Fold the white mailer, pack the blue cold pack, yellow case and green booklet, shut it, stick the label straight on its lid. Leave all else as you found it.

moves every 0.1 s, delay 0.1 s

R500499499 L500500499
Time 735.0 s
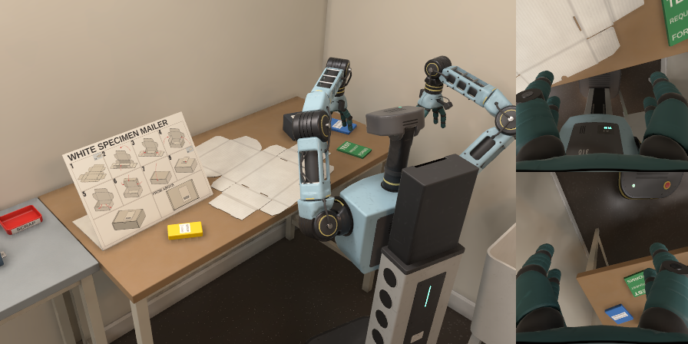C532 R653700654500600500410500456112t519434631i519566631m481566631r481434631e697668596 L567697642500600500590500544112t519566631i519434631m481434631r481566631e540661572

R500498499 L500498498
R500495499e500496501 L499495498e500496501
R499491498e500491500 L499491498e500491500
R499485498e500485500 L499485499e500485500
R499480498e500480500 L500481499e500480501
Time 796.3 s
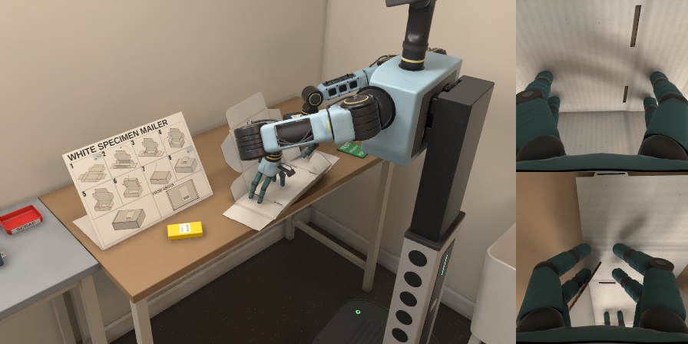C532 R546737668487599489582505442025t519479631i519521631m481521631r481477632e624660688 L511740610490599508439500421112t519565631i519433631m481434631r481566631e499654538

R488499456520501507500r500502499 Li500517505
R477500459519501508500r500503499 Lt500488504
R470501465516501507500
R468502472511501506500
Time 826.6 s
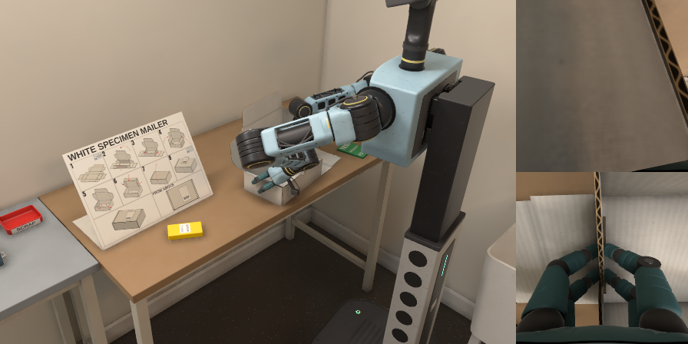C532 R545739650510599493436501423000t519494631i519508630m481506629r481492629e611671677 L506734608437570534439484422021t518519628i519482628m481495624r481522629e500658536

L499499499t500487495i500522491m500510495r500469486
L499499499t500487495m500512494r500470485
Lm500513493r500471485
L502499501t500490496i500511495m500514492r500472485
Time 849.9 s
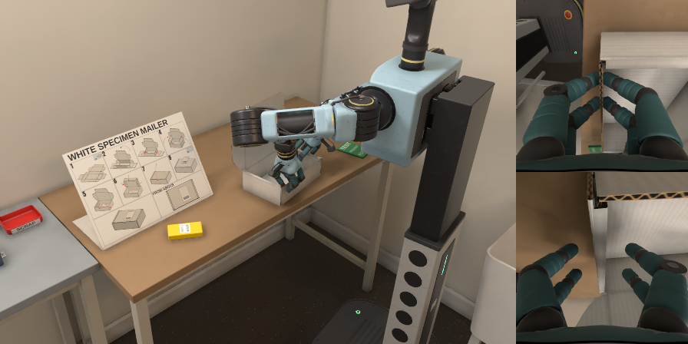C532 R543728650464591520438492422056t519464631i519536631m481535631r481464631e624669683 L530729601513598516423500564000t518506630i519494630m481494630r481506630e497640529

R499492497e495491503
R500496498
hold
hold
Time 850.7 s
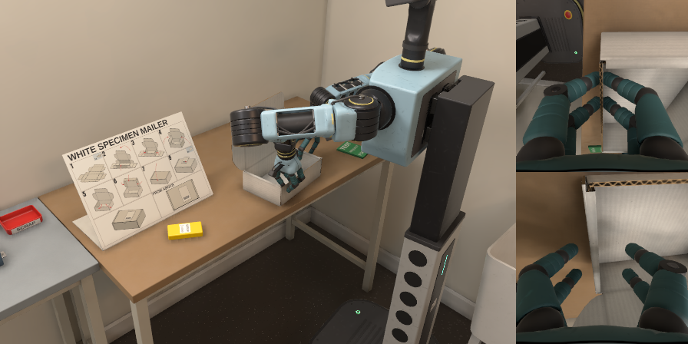C532 R543724649473596505438487423056t519464631i519536631m481536631r481464631e623665685 L530729601513598516423500564000t518506630i519494630m481494630r481506630e496639530

R504464501 L486498510
R505466500 L480499516
R504471500 L477499519500500500500
R503483500 L476499519
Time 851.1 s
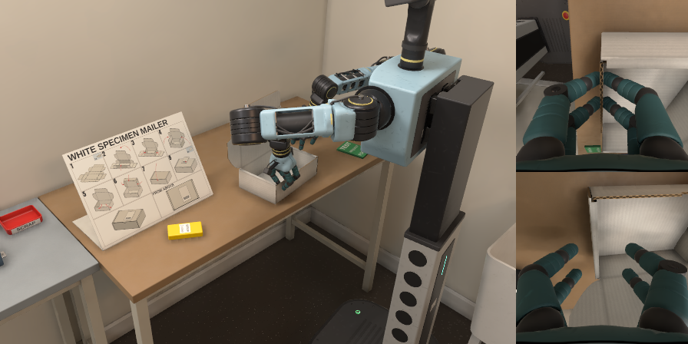C532 R544713649473596505438487423056t519464631i519536631m481536631r481464631e623662687 L525729604514598516423501564000t518506630i519494630m481494630r481506630e496639531

R502491500 L478499517
L485500512
hold
hold
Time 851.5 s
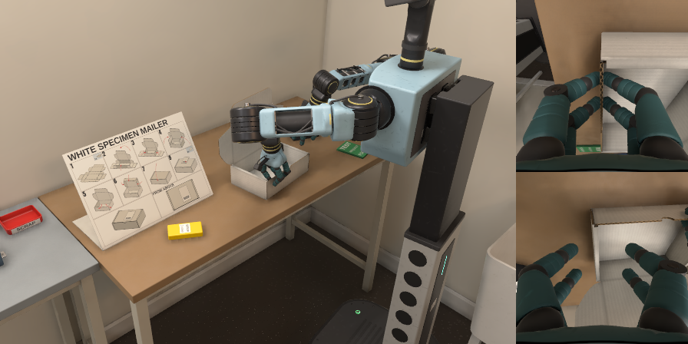C532 R544709649473596505438487423056t519464631i519536631m481536631r481464631e623660687 L518729610514598515423501564000t518506630i519494630m481494630r481506630e496640534

hold
L501499499
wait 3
L501499499
hold
hold
R509500511499505499500t500488500i500512500m500512500r500488500 Lt500488494i500520489m500520489r500480489
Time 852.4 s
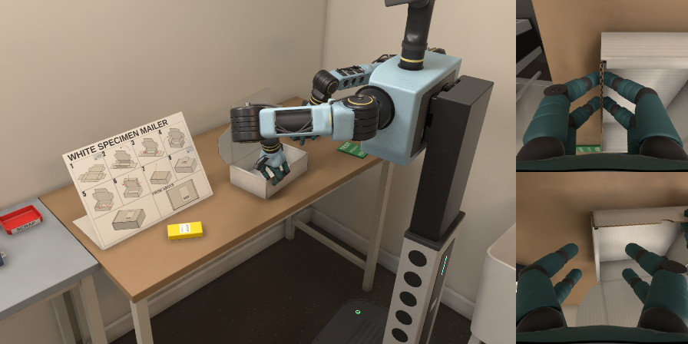C532 R544709649473596505438487423056t519464631i519536631m481536631r481464631e623660687 L518729610514598516423501564000t518506630i519494630m481494630r481506630e496640535

R518500524499511498500t500477500i500524500m500524500r500476500 L501498499t500501500i500501500m500499500r500499500
R528501537499517497500t500475501i500526501m500525501r500475501 L501487499t500502500i500498500m500498500r500502500
R534501545499521496500i500522500m500522500r500479500 L502474499t500504500i500496500m500496500r500504500
R537502548498523496500t500490499i500512499r500488499 L502460498t500510500i500490500m500490500r500511500e499481491
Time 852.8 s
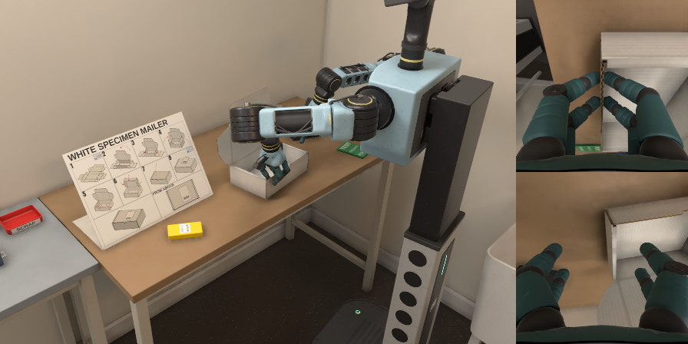C532 R550710657476597507428487431101t519441632i519558632m481557632r481443632e629659689 L518727610514598516423501564001t518508630i519491631m481491631r481509631e496639534

R537501550498524496500 L500454495499499500500t500504501i500497500m500497500r500503500
R536502551498524496500 L488459485497494502500t500512501i500487500m500488500r500513500
R535502552498524496500 L475469473494488504500t500521500i500478500m500479500r500521500
R533504552498523496500 L465479463492484505500t500522500i500477500m500477500r500523500
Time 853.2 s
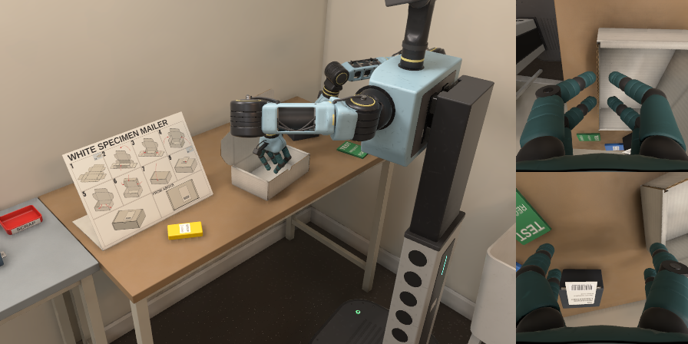C532 R562710674483598510412489454112t519435631i519566631m481566631r481435631e643655691 L516713607512598515421500561019t518518631i519483631m481483631r481518631e496633530

R532503552497523496500 L461485459491482505500e505490469
R532504553497523496500 L460488458491482505500t500507500e506491472
R532504553497524496500 L461490460491482504500m500496500
R532505554497524497500 L466492465491484504500
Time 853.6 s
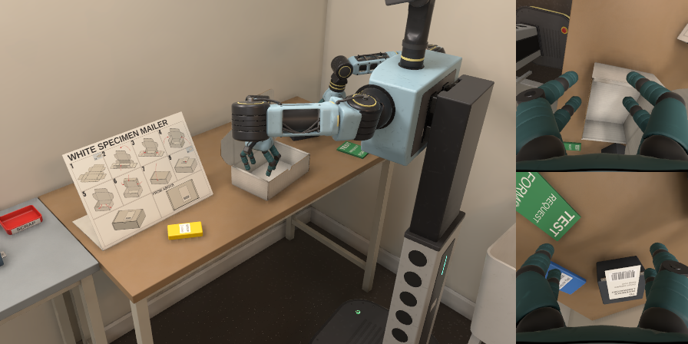C532 R573712692490599510403492479112t519435631i519566631m481566631r481435631e654650690 L503708594504600507410500544058t518537631i519463631m481463631r481537631e498629519

R532504554497524497500 L473493472493487503500
R532506553497524497500 L483496482495492502500
R531509552497524497500 L492498490
R529514551497524498500
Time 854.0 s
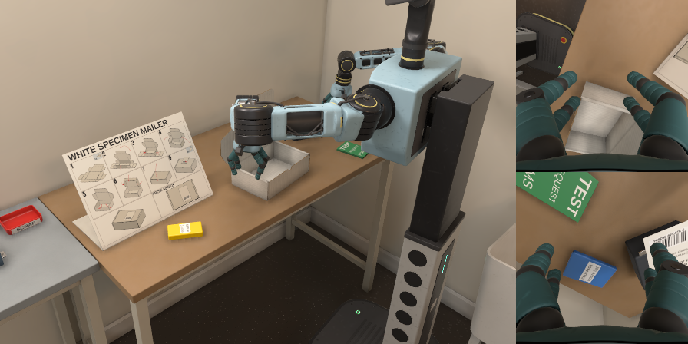C532 R583714709496600507400495506112t519435631i519566631m481566631r481435631e660647689 L494706586501600501405500532059t518538631i519462631m481463631r481538631e500628512

R528520551496523498500
R527525549496523498500 L500500499
R526529546496523499500
R522527540497520499500
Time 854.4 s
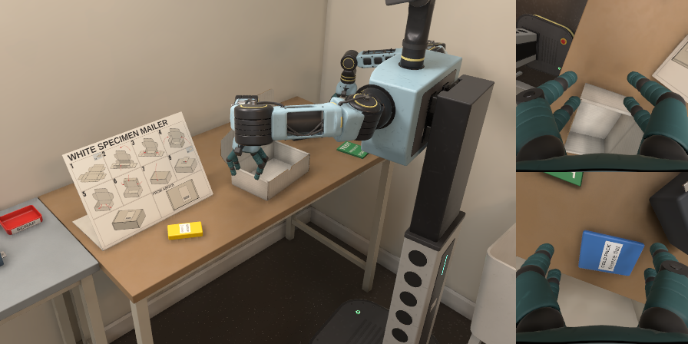C532 R593721726499600503406499533112t519435631i519566631m481566631r481435631e660648689 L494706585500600500405500531059t518538631i519462631m481462631r481538631e500628512

R518522532498517499500
R511514519
hold
R502502502
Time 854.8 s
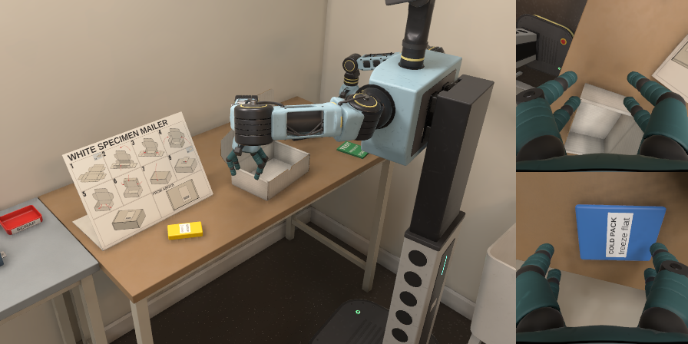C532 R598728737500600499413501550112t519435631i519566631m481566631r481435631e655651690 L494706586500600500405500531059t518538631i519462631m481462631r481538631e500628512

hold
hold
hold
R499499498500493500500
R497499498500485500500e497498502
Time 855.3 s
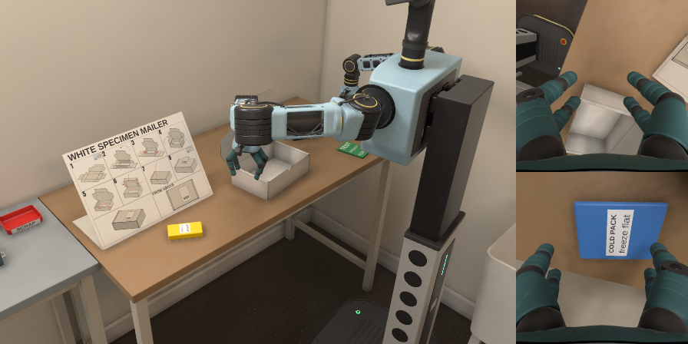C532 R599728737501600500413501550112t519435631i519566631m481566631r481435631e655652690 L494706585500600500405500531059t518538631i519462631m481462631r481538631e500628512

R496499498500478500500
R496499498500476500500
R496499498500475500500
R496499497500475500500
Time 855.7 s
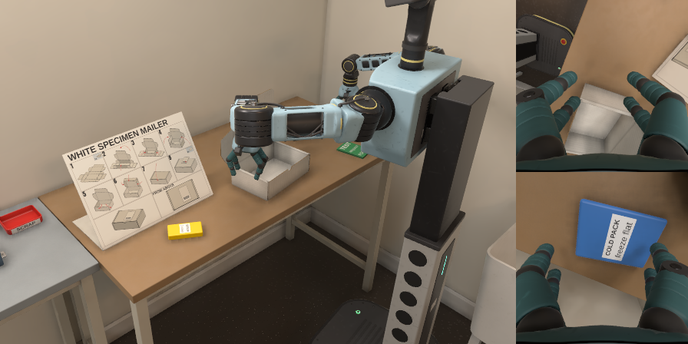C532 R597728737501600500404500528112t519435631i519566631m481566631r481435631e655651690 L494706585500600500405500531059t518538631i519462631m481462631r481538631e500629512

R496500497500475500500
R496499498500476500500
R496499498500476500500
R496499498500476500500
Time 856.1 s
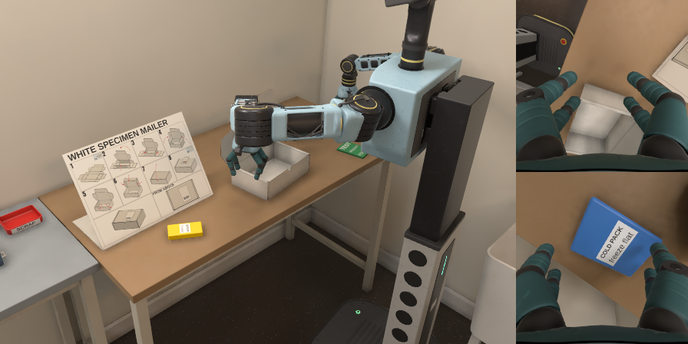C532 R596728736501600500400501500112t519435631i519566631m481566631r481435631e654652690 L494706585500600500405500531059t518538631i519462631m481462631r481538631e500629512

R496499497500476500500
R496499498500476500500
R496499498500475500500
R496500498500475500500
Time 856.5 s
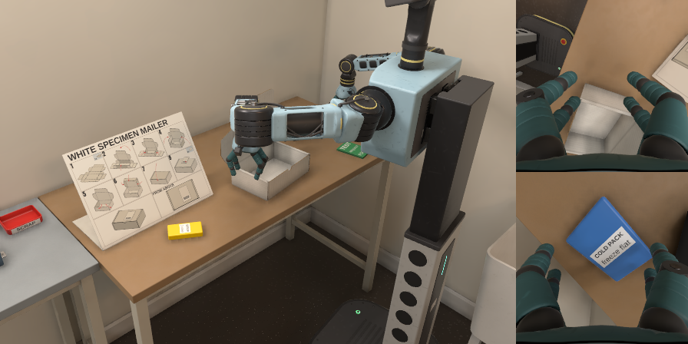C532 R594728736501600500404501472112t519435631i519566631m481566631r481435631e653652690 L494706585500600500405500531059t518538631i519462631m481462631r481538631e500629512

R496500498500475500500
R496499498500476500500
R496499498500476500500
R496499497500476500500
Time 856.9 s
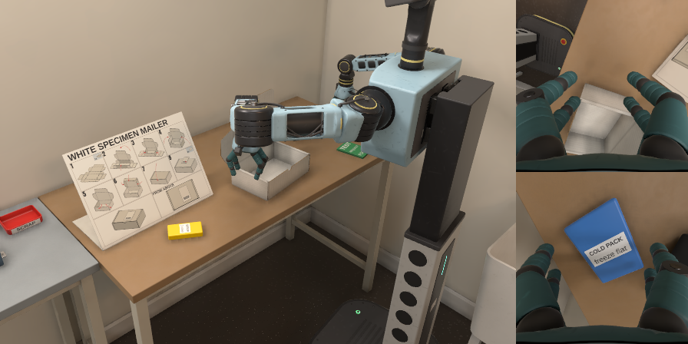C532 R593728736501600500416501446112t519435631i519566631m481566631r481435631e652652690 L494706585500600500405500531059t518538631i519462631m481462631r481538631e500629512

R496499497500476500500
R496499498500476500500
R496499498500476500500
R496499498500477500500
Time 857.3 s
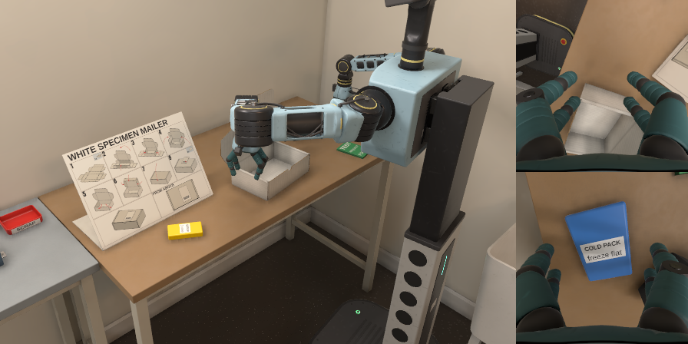C532 R591728735501600500434500425112t519435631i519566631m481566631r481435631e651653691 L494706585500600500405500531059t518538631i519462631m481462631r481538631e500629512

R498499498500483500500e495497502
hold
hold
hold
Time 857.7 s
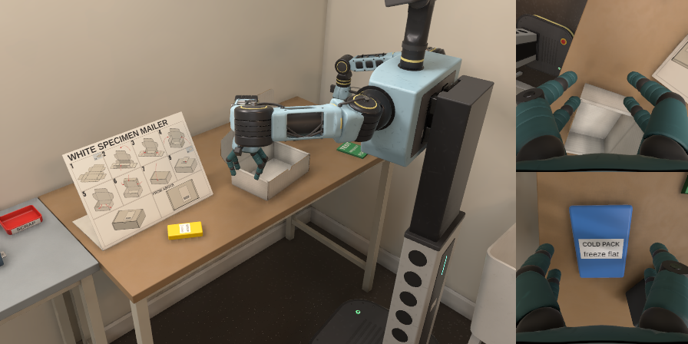C532 R590728735501600500449500414112t519435631i519566631m481566631r481435631e650652691 L494706585500600500405500531059t518538631i519462631m481462631r481538631e500629512

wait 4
R501499498
hold
hold
hold
R501508499t500505500i500495500m500495500r500505500
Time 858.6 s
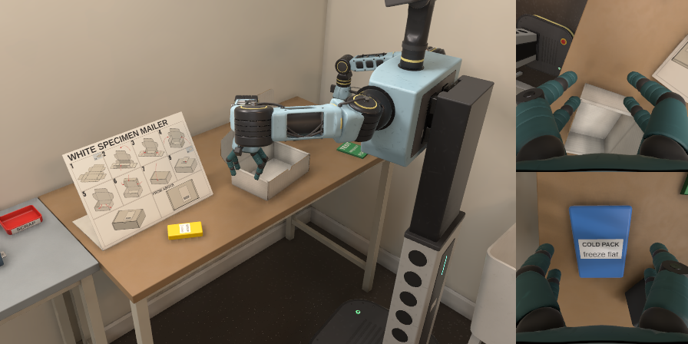C532 R590728735501600500449500414112t519435631i519566631m481566631r481435631e650652691 L494706585500600500405500531059t518538631i519462631m481462631r481538631e500629512

R501517499t500506500
R501522499r500505500
R501522499t500503500i500496500m500496500r500504500
R501519499t500502501i500498501m500498501r500502501
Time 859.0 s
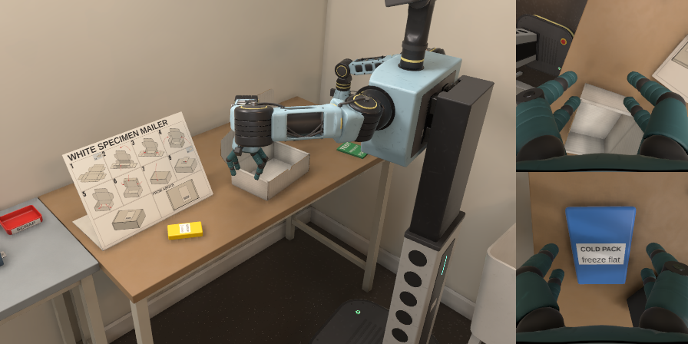C532 R590733735501600500449500414104t519440631i519561631m481562631r481440631e649653691 L494706585500600500405500531059t518538631i519462631m481462631r481538631e500629512

R501517499t500507501i500490502m500490502r500510502
Rt500503501i500497501m500497501r500503501
R501505499t500507501i500491502m500491502r500510502
Rt500497499i500503498m500502498r500496498
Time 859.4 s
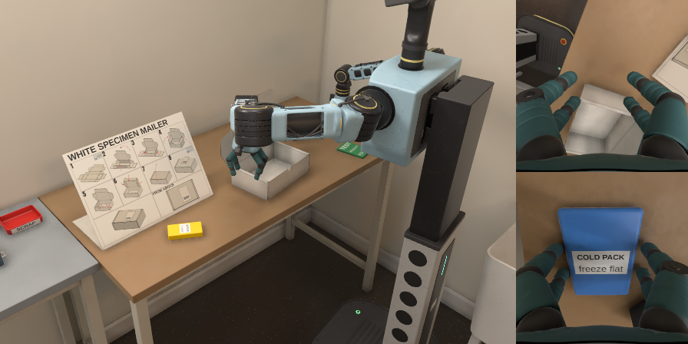C532 R591738735501600500448500414094t519445632i519555633m481556633r481446633e647656690 L494706585500600500405500531059t518538631i519462631m481462631r481538631e500629512

Rt500503499i500500498m500499498r500501498
Rt500509499i500494498m500494498r500494498
Ri500491499m500491499
Rt499500500i500498500m500498500r500501500
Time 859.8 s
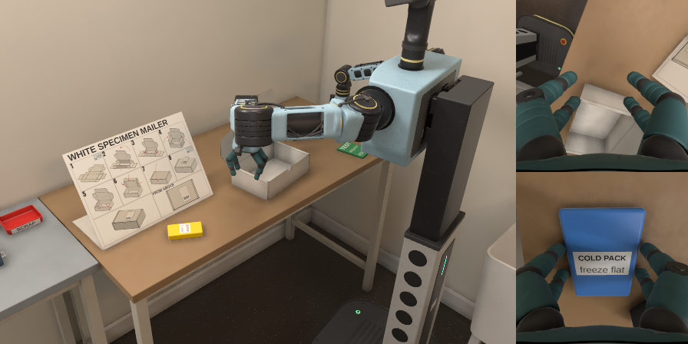C532 R591739735501600500448500414087t519450631i519553631m481552631r481444631e647656690 L494706585500600500405500531059t518538631i519462631m481462631r481538631e500629512

Rt500504501i500492502m500492502r500513502
Rt500512501i500483502m500483502r500523502
Rt500518501i500476501m500476501r500528501
Rr500523500
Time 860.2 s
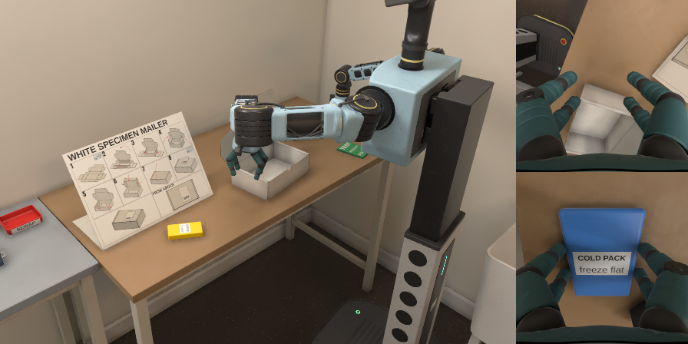C532 R591739735501600500448500414084t519450631i519551632m481550632r481450632e647656690 L494706585500600500405500531059t518538631i519462631m481462631r481538631e500629512

hold
Ri500476500
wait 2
R500488498
R500476497500499500500
R499464493500497500500
R498457486500494500500
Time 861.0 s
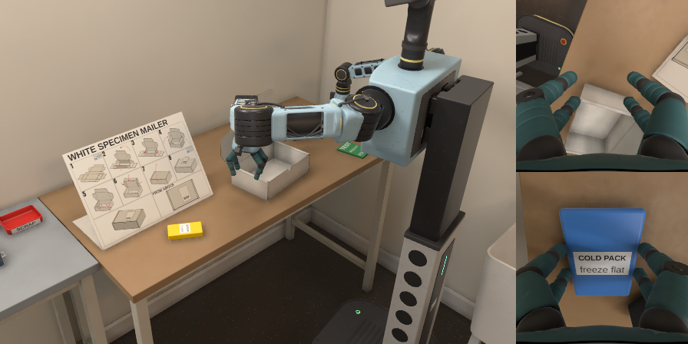C532 R591735734501600500449500414084t519450631i519551632m481551632r481450632e648655690 L494706586500600500405500531059t518538631i519462631m481462631r481538631e500629512

R495452474500489500500
R490452461500483500500
R481461449500479500500
R473473442499477500500
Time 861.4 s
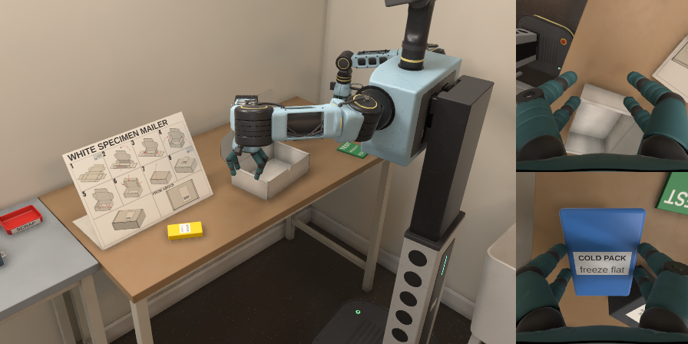C532 R588720726500600501461501408084t519450631i519551632m481551632r481450632e654649691 L494706586500600500405500531059t518538631i519462631m481462631r481538631e500629512

R466485438499477500500
R462492437499477500500
R460496436499477500500e472508503
R459498437499477500500
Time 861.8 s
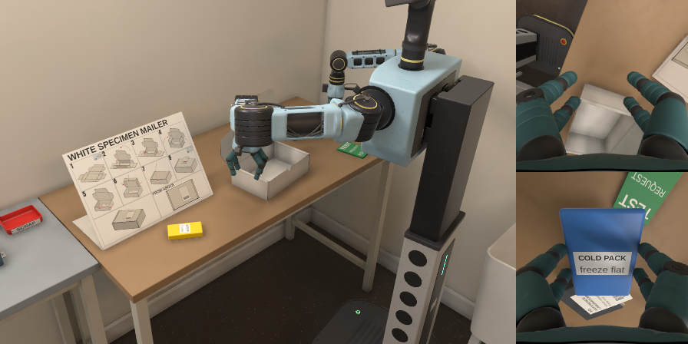C532 R577715706501600501486501401084t519450631i519551632m481551632r481450632e653649691 L494706586500600500405500531059t518538631i519462631m481462631r481538631e500629512

R460498437499477500500
R460498437500477500500
R461498437500477500500
R460498437499477501500
